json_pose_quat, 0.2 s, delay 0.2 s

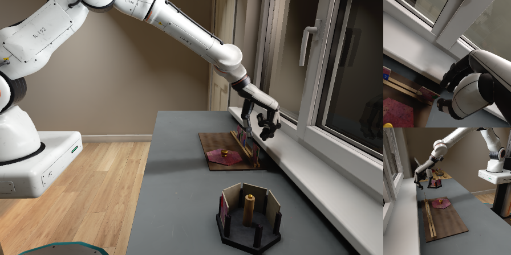R 814 167 856, -1 -1 -100, 100 -6 -1, 26, tips 21 43 177, 33 90 178, 9 90 178, -14 57 94, -30 55 85. Base. Camera 511 -611 1145, 7 94 -32, 100 -7 2
{"arm": {"position": [0.814, 0.167, 0.856], "rotation": [0.003, 0.730, 0.684, -0.006], "gripper": 0.026, "thumb": [0.021, 0.043, 0.177], "index": [0.033, 0.090, 0.178], "middle": [0.009, 0.090, 0.178], "ring": [-0.014, 0.057, 0.094], "little": [-0.030, 0.055, 0.085]}, "base": [0.000, 0.000, 0.000]}

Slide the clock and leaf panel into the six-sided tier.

{"arm": {"position": [0.825, 0.186, 0.832], "rotation": [0.001, 0.706, 0.708, 0.000], "thumb": [0.021, 0.042, 0.176]}}
